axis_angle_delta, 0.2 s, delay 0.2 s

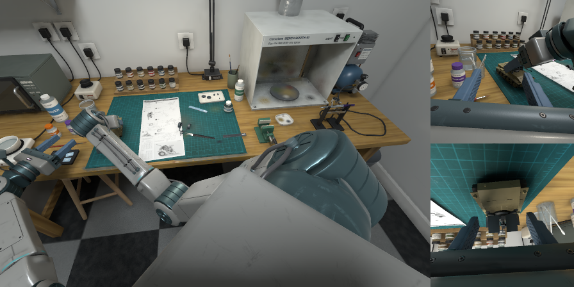R 796 -248 53, 61 -42 -67, 57 82 0, 74. L 794 -86 95, 34 -94 -4, -94 -34 0, 64. Camera 104 -63 582, 41 -52 -75, -79 -61 0

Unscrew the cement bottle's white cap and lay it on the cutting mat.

right position: -0.1 0.0 1.4
left position: 0.0 0.0 0.0
